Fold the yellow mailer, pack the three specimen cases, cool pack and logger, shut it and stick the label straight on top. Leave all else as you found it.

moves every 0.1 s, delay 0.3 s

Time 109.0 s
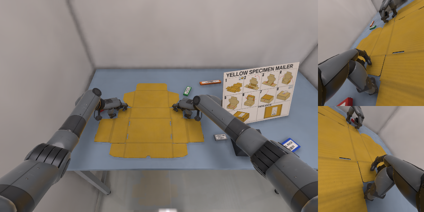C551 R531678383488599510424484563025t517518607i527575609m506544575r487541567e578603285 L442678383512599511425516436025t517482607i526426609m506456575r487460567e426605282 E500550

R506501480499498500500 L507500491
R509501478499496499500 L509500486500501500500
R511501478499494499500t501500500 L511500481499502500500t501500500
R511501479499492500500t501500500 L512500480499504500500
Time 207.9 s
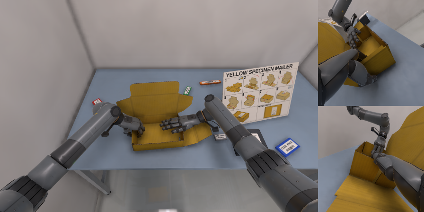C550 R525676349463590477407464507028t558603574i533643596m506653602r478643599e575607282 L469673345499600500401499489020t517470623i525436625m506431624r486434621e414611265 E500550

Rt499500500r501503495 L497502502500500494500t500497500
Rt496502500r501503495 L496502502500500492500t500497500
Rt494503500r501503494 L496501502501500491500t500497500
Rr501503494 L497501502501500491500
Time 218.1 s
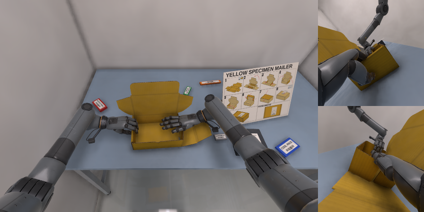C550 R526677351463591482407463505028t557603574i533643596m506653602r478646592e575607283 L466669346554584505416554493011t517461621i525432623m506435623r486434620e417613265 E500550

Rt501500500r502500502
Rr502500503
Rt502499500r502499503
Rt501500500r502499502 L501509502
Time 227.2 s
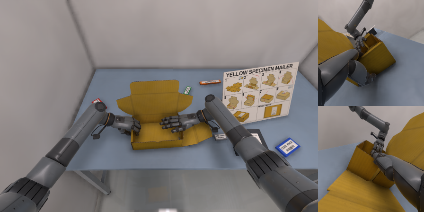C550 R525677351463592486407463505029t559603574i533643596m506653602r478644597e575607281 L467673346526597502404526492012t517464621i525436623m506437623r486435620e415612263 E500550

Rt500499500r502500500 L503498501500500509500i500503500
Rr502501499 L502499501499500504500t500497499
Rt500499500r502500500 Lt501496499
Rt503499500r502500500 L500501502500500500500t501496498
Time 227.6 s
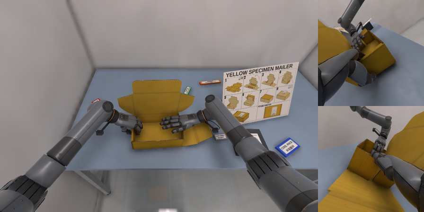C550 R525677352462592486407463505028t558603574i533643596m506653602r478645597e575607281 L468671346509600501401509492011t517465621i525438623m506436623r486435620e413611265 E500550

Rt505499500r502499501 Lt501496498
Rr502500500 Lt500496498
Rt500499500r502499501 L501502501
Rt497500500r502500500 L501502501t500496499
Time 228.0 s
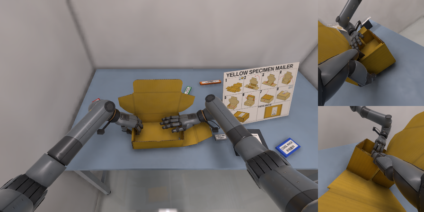C550 R525677351462592486407463505029t559603574i533643596m506653602r478645597e575607281 L468671346509600501401509492010t518464621i525439623m506436623r486435620e413611265 E500550

Rt498500500r502500500
Rt501500500r502500500
Rt501500500r502500500 Lt499507503i500498502m500501501r500502501
Rr502500500 Lt499509503i500499502m500502501r500503501
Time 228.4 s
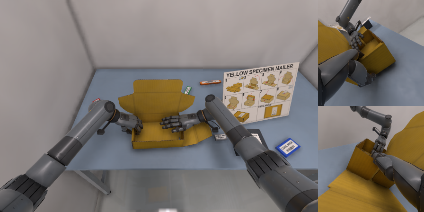C550 R525677351462592486407463505028t556603574i533643596m506653602r478644597e575607281 L468671346509600501401509492009t518463620i525439623m506436623r486435620e414611265 E500550

Rr502500500 Li500501501m500503501r500504501
Rt499500500r502500501 Li500504500m500504500r500505500
Rr502500501 Li500505500m500504500r500505500
Rt499500501r502500500 Li500504500m500505500r500506500
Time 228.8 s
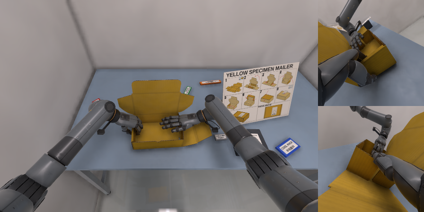C550 R525677351463592486407463505028t556604574i533643596m506653602r478644597e575607281 L468671346509600501401509492016t517471623i525438625m506438624r486438621e414611265 E500550

Rt499500501r502501499 Li500505500m500504500r500501500
Rt498500501r502501499 Li500505500m500499500
Rt497501500r502500500
Rt497501500r502500500 Lt501491498i500504498m500503499r500502499
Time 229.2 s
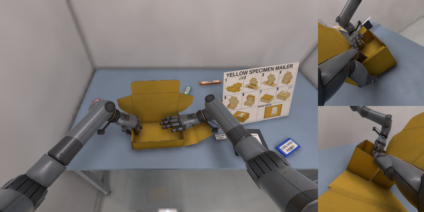C550 R525677351463592486407463505027t554604574i533643596m506653602r478645597e575607281 L468671346509600501401509492013t516472623i524443625m506443625r486442621e413611265 E500550

Rr502500500 Lt502481494i499510495m500507497r500503499
Rr502500500 Lt503473490i499515493m500509497r500504498
Rr502500500 Lr500504499
Rr502500500 Li499515494m500508497
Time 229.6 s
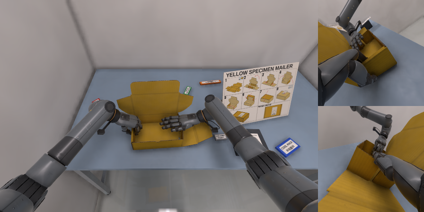C550 R525677351463592486407463504026t551605574i533643596m506653602r478644597e575607281 L468671346509600501401509492005t517466622i524445624m506444624r487443621e413611265 E500550

Rr502500500 Lt503478491i499516493m500509496
Rr502500500
Rr502500500 L500501501500500501500r500504498
Rt501500500r502500501 L500503501499500503500
Rr502500501 L500506502499500504500
Rt501500499r502500501 L500507502499500504500
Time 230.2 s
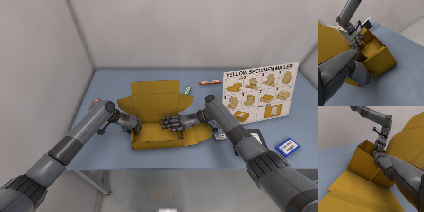C550 R525677351463592486407463505026t551605574i533643596m506653602r478644597e575607281 L468671346509600502401509492004t517465622i524445624m506445624r487444621e413611265 E500550

Rr502501499 L500508501499500505500
Rr502500499 L500511501499500504500
R501504499t501500500r502500500 L499513501499499503500t503477491i499515494r500502500
R501491499r502500499 L499513501
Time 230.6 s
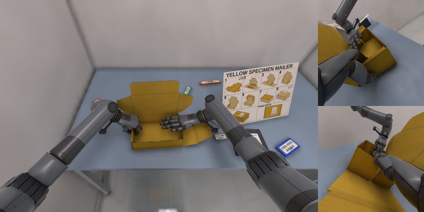C550 R525677352463592486407463504026t551605573i533643596m506653602r478645597e575607282 L468672347502600501400502493003t517465622i524446624m506445624r487445620e414611267 E500550

R503476500498500500500r502501498 L499512501499500501500
R509462501t502499501r501503496e524500487 L499512501
R515459499t503499501r500503496e527497486 Lm500507497r500503499
R520460497501502501500t503499500
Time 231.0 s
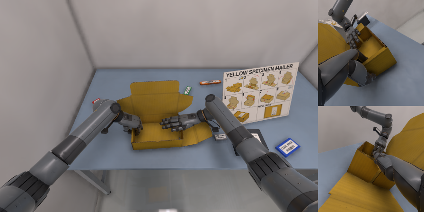C550 R526672351463592485407463505026t552605573i533643596m506653602r478642600e578608279 L468672347500600501400501492003t517466622i524446624m506445623r487445621e414611267 E500550

R525462496504504501500t504499500
R530466495506506501500
R533469494507507502500
R535470493508507502500
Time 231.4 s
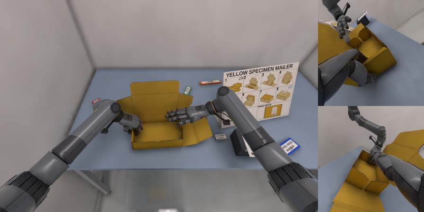C550 R536652349462592491408463507028t557604574i533643596m506653602r478642600e590608271 L468672347500600501400500493003t517466622i524446624m506446623r487445621e414611267 E500550

R531474494508506502500 L499512501
R517486498504504501500
hold
hold
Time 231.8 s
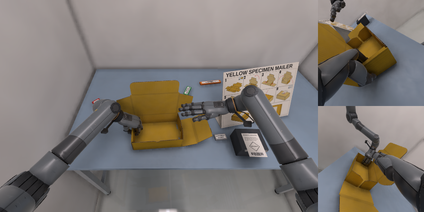C550 R548640346460591504409459511028t559603574i533643596m506653602r478642600e600607258 L468672347500600501400500493003t517466622i524446624m506446623r487445620e414611267 E500550

hold
hold
hold
R500502504
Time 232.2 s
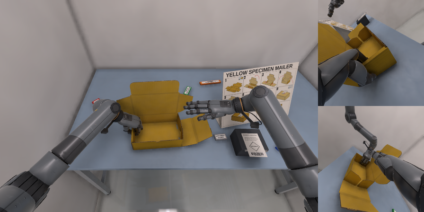C550 R549639346460591505410459512028t559603574i533643596m506653602r478642600e601607257 L468672347500600501400500493003t517466622i524446624m506446623r487445620e414611267 E500550

R500503505
hold
hold
Rr500502498
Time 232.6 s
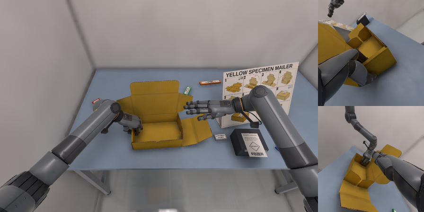C550 R549639346459591505410459512028t559603574i533643596m506653602r478642600e601607257 L468672347500600501400500493003t517466622i524446624m506446623r487445620e414611267 E500550

Rt504497501i500498503
Rt518481512i499490511m500493507r500497502
Rt520452530i498481518m500482515r501489510
Rt498425544i497473521m500471518r503476517
Rt455411538i497475516m500463515r502477515
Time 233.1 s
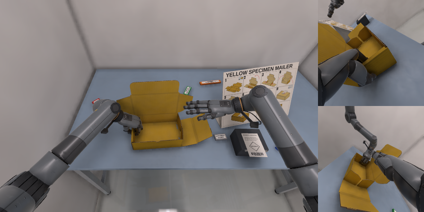C550 R549639346459591505410459512031t565598577i533640600m506651603r478642600e601607257 L468672347500600501400500493003t517466622i524446624m506446623r487445620e414611267 E500550

Rt445430519i498482509m500473508r502479511
Rt458464504i499491504r501486505
Rt483482497
Rt490492498
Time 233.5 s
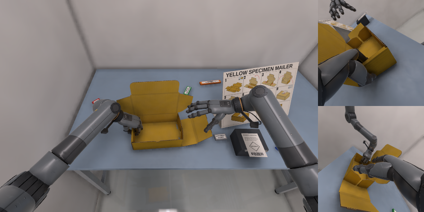C550 R549640346460591505410459512082t551515624i530612621m506615623r481618617e601607257 L468672347500600501400500493003t517466622i524446624m506446623r487445620e414611267 E500550

hold
hold
R514507502499513498500t498504501i499492501m500496500r500495500
R528512502499526497500t499510501i499486501m500490500r501489500
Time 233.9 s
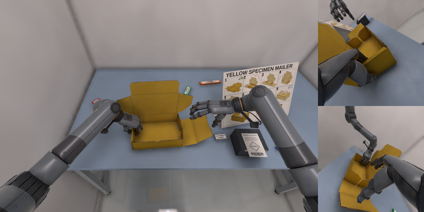C550 R549640346460591505410459512096t520488622i529606623m506608624r482607621e601607257 L468672347500600501400500493003t517466622i524446624m506446623r487445620e414611267 E500550

R535513500499531497500t500515501i499485500m500488500r501487500
R535514500498530497500t500514500i499488500m500488500r501487500
R533521501498530496500t500512500i499494500m500488500r501488500
R528528502498527495500t500507500i500495500m500489500r501494500
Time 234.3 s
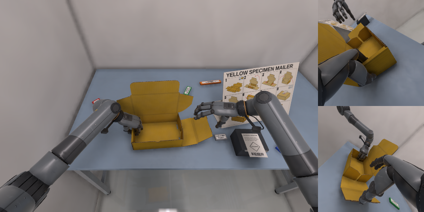C550 R557642346464592514414462534086t517495623i528595625m506600624r483599621e603608245 L468672347500600501400500493003t517466622i524446624m506446623r487445620e414611267 E500550

R521539502497521496500i500497500m500495500r500496500
R514545502497515497500t500503500m500501500
R501527502498508498500t500501500m500499500
R488504501500502499500
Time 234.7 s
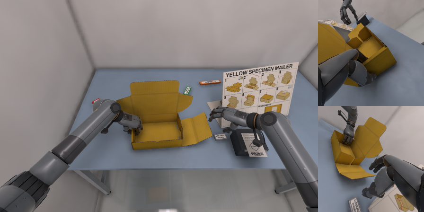C550 R571652346477595523434468567061t517508623i527585624m506586624r484586621e601610233 L468672347500600501400500493003t517466622i524446624m506446623r487445620e414611267 E500550

R481490502502494501500
R479486502504486504500
R478488504506482507500
R477492504508482510500
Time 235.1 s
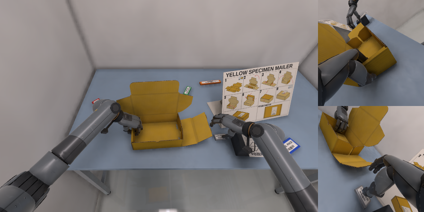C550 R569659346480595524438469572058t517510623i527584624m506585624r484585621e599612231 L468672347500600501400500492003t517466622i524446624m506446623r487445620e414611267 E500550

R475496504508482511500
R474498505507482511500
R475499506504483508500
R477499506501484505500
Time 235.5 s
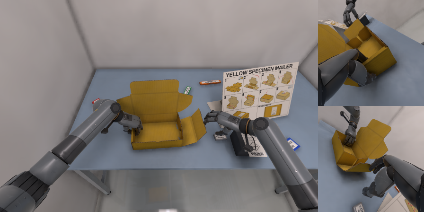C550 R560654346464589526427455552058t517510623i527584624m506585624r484585621e599612237 L468672347500600501400500493003t517466622i524446624m506446623r487445620e414611267 E500550

R478499506500484503500i500501501
R477498506500484502500
R474499506500484502500
R471501506500484504500
